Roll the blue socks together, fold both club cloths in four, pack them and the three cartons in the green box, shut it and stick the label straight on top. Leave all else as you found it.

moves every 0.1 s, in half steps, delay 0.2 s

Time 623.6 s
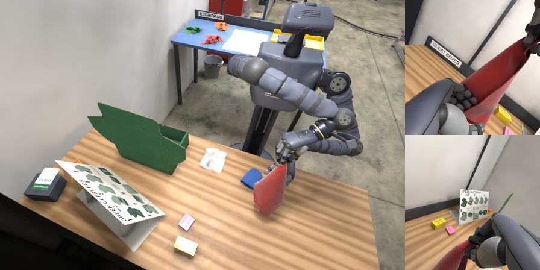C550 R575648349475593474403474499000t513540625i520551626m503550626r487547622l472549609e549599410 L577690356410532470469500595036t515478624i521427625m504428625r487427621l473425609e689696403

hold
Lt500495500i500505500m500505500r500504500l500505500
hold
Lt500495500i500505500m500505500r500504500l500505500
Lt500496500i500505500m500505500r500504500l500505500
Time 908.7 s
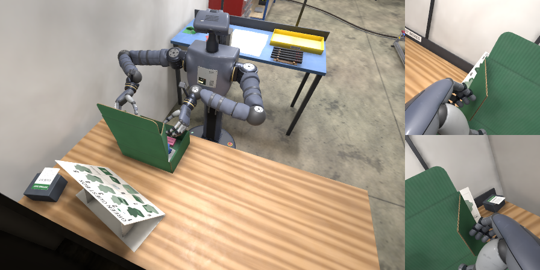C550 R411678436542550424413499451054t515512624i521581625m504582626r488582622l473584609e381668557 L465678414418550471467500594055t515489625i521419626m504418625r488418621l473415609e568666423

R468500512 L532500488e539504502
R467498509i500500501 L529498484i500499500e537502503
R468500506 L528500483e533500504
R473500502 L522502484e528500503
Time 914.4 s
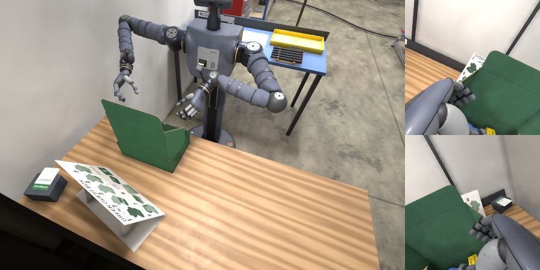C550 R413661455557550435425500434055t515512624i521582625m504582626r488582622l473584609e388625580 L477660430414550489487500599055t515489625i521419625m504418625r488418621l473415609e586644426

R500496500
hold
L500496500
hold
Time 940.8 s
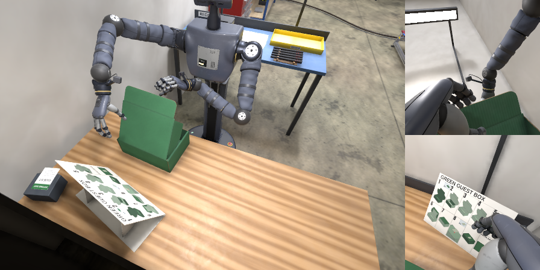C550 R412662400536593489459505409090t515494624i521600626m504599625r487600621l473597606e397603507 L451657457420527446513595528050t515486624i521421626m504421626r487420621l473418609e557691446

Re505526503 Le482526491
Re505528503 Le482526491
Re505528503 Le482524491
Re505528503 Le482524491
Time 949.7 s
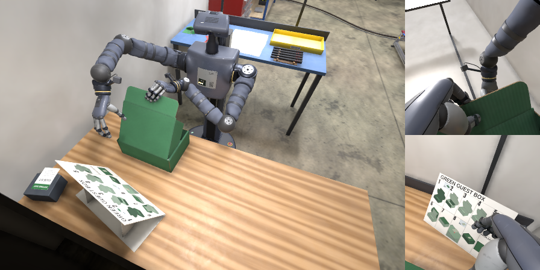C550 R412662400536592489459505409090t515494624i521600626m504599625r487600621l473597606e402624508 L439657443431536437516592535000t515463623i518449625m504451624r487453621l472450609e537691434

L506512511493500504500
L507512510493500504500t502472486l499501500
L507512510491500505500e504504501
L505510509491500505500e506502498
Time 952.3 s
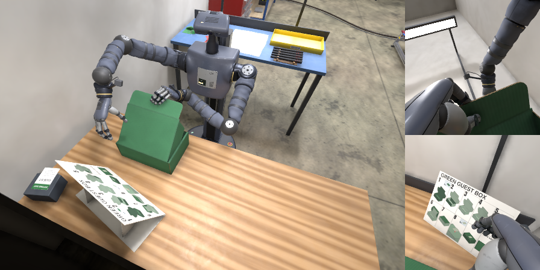C550 R412667399536593489459505409090t515494624i521600626m504599625r487600621l473597606e401627507 L442667449428517433508598516000t514463623i518449625m504451623r487453621l471452609e541698435

R504548492
R506548492501498502500
R506548492
R504548492
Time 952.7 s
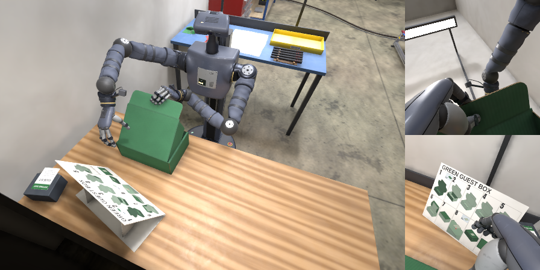C550 R413678398535593490461505408090t515494624i521600626m504599625r487600621l473597606e400630505 L442667449428517433508598516000t514463623i518449625m504451623r487453621l471452609e541698435

R504548492501498502500
R504548492
R504548492
R504548492500498500500
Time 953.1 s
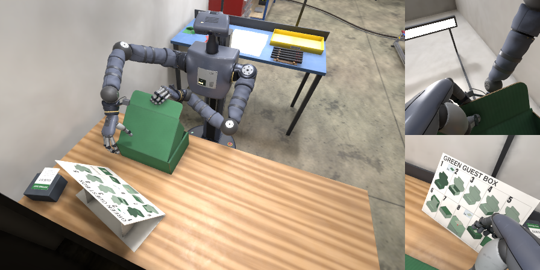C550 R414689396534594491462505408090t515494624i521600626m504599625r487600621l473597606e400633502 L442667449428517433508598516000t514463623i518449625m504451623r487453621l471452609e541698435

R503548495
R499546498
R500538500
R500528500
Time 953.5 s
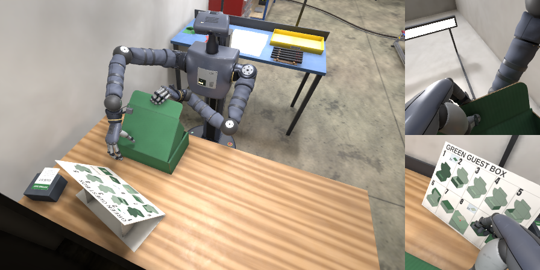C550 R415699395534594492463505407090t515494624i521600626m504599625r487600621l473597606e399638500 L442667449428517433508598516000t514463623i518449625m504451623r487453621l471452609e541698435

R499518498
R500514500
R500514500
R500514500
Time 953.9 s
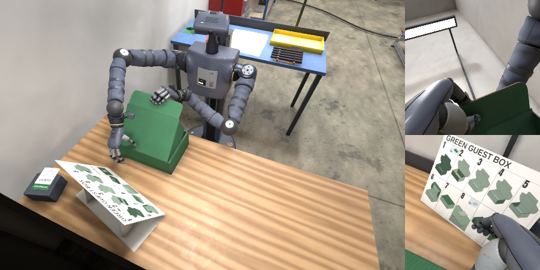C550 R415705395534594491463505407090t515494624i521600626m504599625r487600621l473597606e399639500 L442667449428517433508598516000t514463623i518449625m504451623r487453621l471452609e541698435

R502518499
R503520501
hold
R503518501t498498500 Lt502473488i502517492l502502499
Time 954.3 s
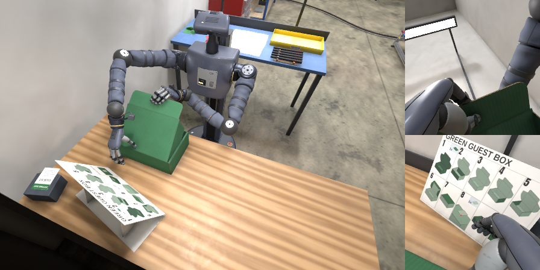C550 R414706395534594491463505407089t516496625i521600626m504599625r487600621l473597606e399640499 L442667449428517433508598516000t514463623i518449625m504451623r487453621l471452609e541698435

R503518501501500502500
Rt497497500
Rt497496499
L499502498497500503500i501516493
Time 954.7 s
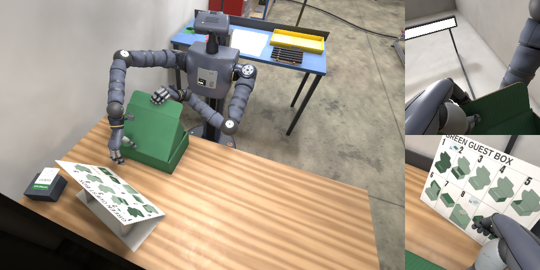C550 R414707395535594492463506407088t517497625i521600626m504599625r487600621l473597606e399640499 L442667449428517433508598516000t515463623i518449625m504451623r487453621l472452609e541698435

Rt496494498 L499502498491500505500
L501502497487500506500e504492494
Rt496494498 L501502497484500509500i500514494l501502499
L499502498482500510500
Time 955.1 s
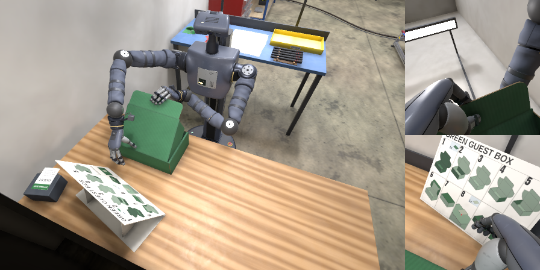C550 R414707395535594492463506407088t516497625i521600626m504599625r487600621l473597606e399641499 L442667449428513432507599512000t515463623i520449625m504451623r487453621l472452609e542697434

Rt496494498 L499502498482500510500i499512494
Rt496493498 L497502499480500511500i497508496
L497500499480500511500t499472487i496507497
Rt496493498 L497500499480500511500i497509496
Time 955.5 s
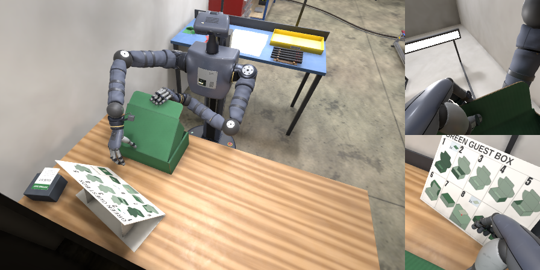C550 R415707395535594492463506407089t515496625i521600626m504599625r487600621l473598606e399641499 L443668449427502431502600501000t517464624i524449625m504452623r487454621l473452608e543697433

Rt496493497 L499500496480500511500i498511495
L498500494480500511500i498513495
L496500495481500512500e495490497
Rt496493498 L496502495481500512500t499473487i498511495l502502499
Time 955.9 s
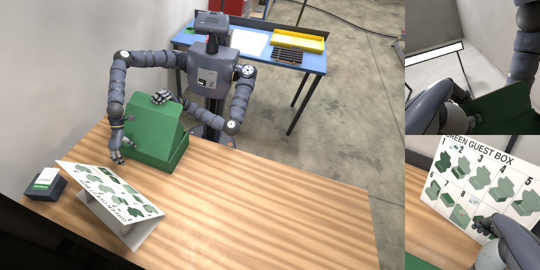C550 R415707395535594492463506407090t515495624i521600626m504599625r487600621l472598606e399641499 L443668449427489432497599487000t517463623i522448625m504452623r487454621l472452609e545696433

L496502495480500511500i498513494
L498504494480500511500
L498506494482500510500t499473488i498512495
Rt496494499 L496508493486500509500
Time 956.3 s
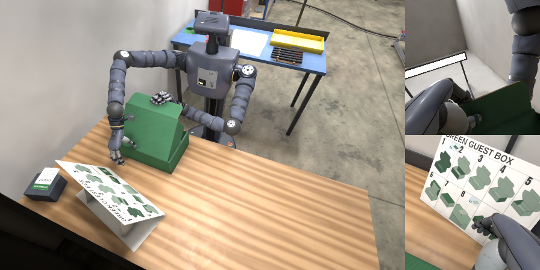C550 R415707395535594492463506407090t515494624i521600626m504599625r487600621l472598606e399641499 L442668448428476435492596474000t516463623i522449625m504451623r487454621l473452608e544695432

L496508495490500507500
L497506497494500506500
hold
hold
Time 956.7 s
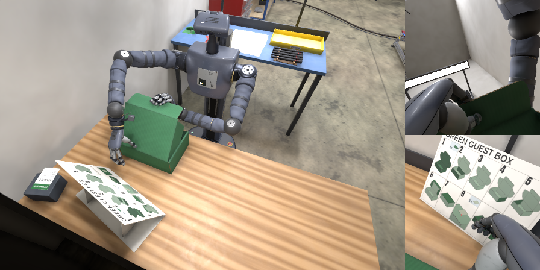C550 R415707395534594492463506407090t514495625i521600626m504599625r487600621l472598606e399641499 L442669448429468437488593466000t516462623i522448625m504451623r487453621l473452609e544695432

hold
Rt497493497 L499504496t498474488l501502499
L499508496
L499512496
Rt497493498 L499516496
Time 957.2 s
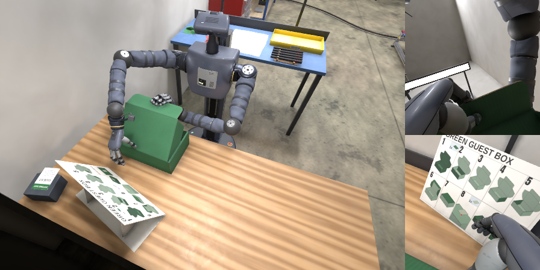C550 R415707395534594492463506407090t515495624i521600626m504599625r487600621l472598606e399641499 L442670448429467437487593465000t516462623i522448625m504451623r487453621l472451609e544695432

L498518494
L495520491503500501500
L494522489504500501500
L496522487t498475489i498515494m501510496r502505498l502504499
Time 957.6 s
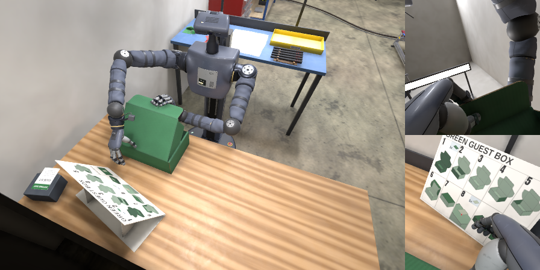C550 R415707395534594492463506407089t515495624i521600626m504599625r487600621l472598606e399641499 L442672449430466438487592464000t515461623i522448625m504449624r486451622l472450609e544696433

L493522483506500498500e497504503
L492522482e497504503
L492522482508500498500e499506503
L492522482t499473487i498512495m500511494r501507496l502504498
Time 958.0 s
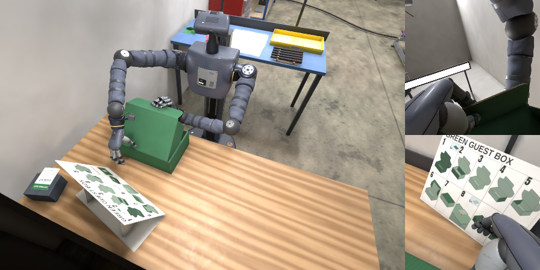C550 R415707395534594492463505407089t515495624i521600626m504599625r487600621l472598606e399641499 L442675448430467437487593466000t515462624i521450625m505450624r487450622l472451609e544697434

L493518483506500498500
L495516485506500498500
hold
Rt498492498 Lt501471487i500512495m501510495
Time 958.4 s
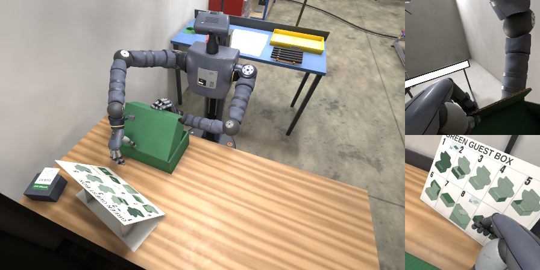C550 R415707395534594492463506407089t515496624i521600626m504599625r487600621l472598606e399641499 L442677447430469436488594467000t513464624i519451625m504450624r486449622l472451609e543698434

hold
hold
Lt498510500i499500500m499500500r500501500l499500500
Lt497524501
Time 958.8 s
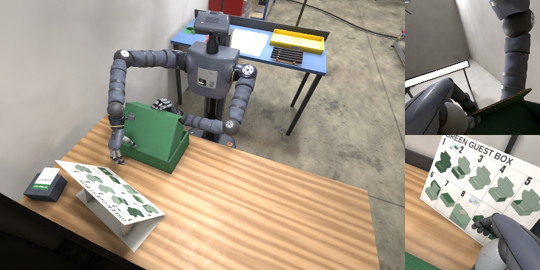C550 R415707395534594492463506407089t515496624i521600626m504599625r487600621l472598606e399641499 L442677447430469436488594467000t513464624i520451625m506450624r486449622l472451609e543698434

Lt496528501
Lt496529500i501501500
Lt497523498
Lt498512499
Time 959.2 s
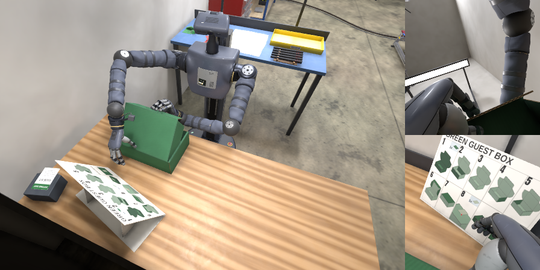C550 R415707395534594492463506407089t515495624i521600626m504599625r487600621l472598606e399641499 L441677446429469436488594468021t510486625i519451625m504449625r486448623l471451609e544698434

Lt499504500
Lt500499500
Lt500498500r501502499l500501500
hold
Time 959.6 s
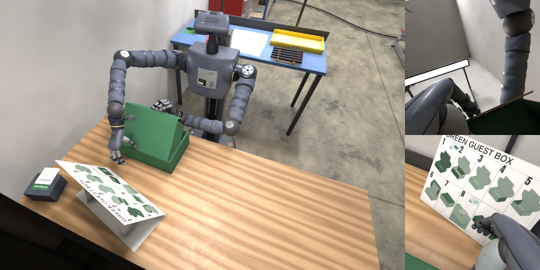C550 R415707395534594492463506407089t515495624i521600626m504599625r487600621l472598606e399641499 L441677446429470436488594468037t507502624i520451625m504449625r486448623l471451609e544698434

Li499500500
hold
Lt500504500
Lt499510499l500501499
Lt499511498
Lt498512497
Lt499509497
hold
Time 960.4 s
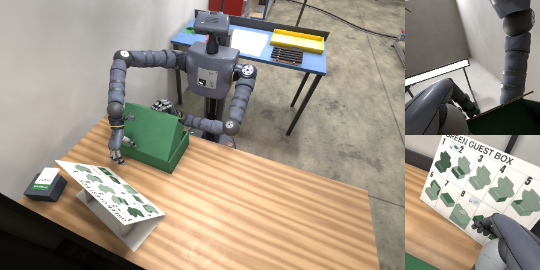C550 R415707395534594492463506407089t515495624i521600626m504599625r487600621l472598606e399641499 L441677446429470436488594468045t507510623i519451625m504449625r486448623l471451609e544698434

Lr500503499
hold
hold
hold
